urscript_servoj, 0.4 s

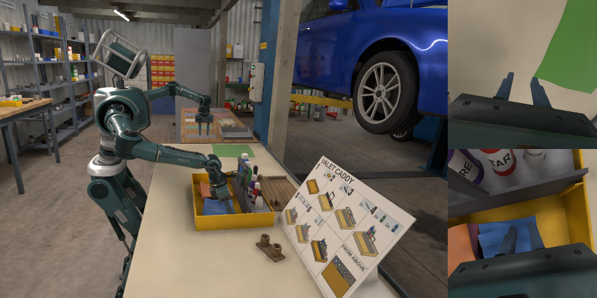R joints 66 76 -80 79 85 -55 4, 503 -527 27, 35 0 -94, 0 -100 0, 25. L joints 106 44 -108 100 -79 82 -37, 471 202 141, -1 0 -100, 100 0 -1, 36. Torso joints 407. Base. Camera 306 -1448 588, 17 93 -31, 99 -16 4
servoj([1.1548, 1.3179, -1.4019, 1.3783, 1.4882, -0.9662, 0.0712]) # right
rq_move(196) # right
servoj([1.8453, 0.7624, -1.8844, 1.7377, -1.3835, 1.4233, -0.6412]) # left
rq_move(171) # left
set_torso([0.407])
set_base([0.000, 0.000, 0.0000])

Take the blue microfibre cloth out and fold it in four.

servoj([1.1520, 1.3144, -1.4023, 1.3735, 1.4918, -0.9653, 0.0605]) # right
rq_move(207) # right
servoj([1.8453, 0.7619, -1.8842, 1.7366, -1.3828, 1.4237, -0.6418]) # left
set_base([0.000, 0.000, 0.0001])
